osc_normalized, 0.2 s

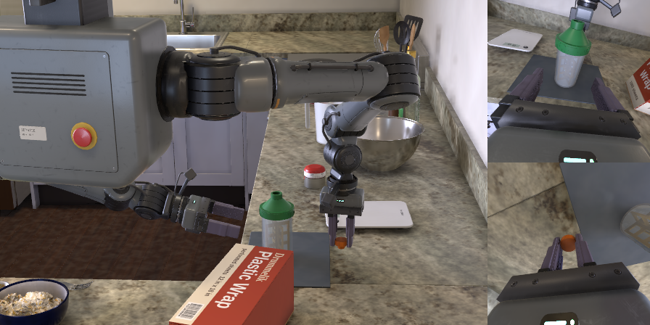R 440 -410 63, 0 0 -100, -1 100 0, 28. L 425 -163 92, 17 -96 -24, -98 -17 0, 94. Camera -1264 -662 861, 91 26 -33, 26 -96 -3

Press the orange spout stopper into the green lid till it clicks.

[0.003, 0.202, 0.259, 0.010, 0.002, 0.076, 0.98, 0.000, 0.000, 0.000, 0.000, 0.000, 0.000, -1.00]
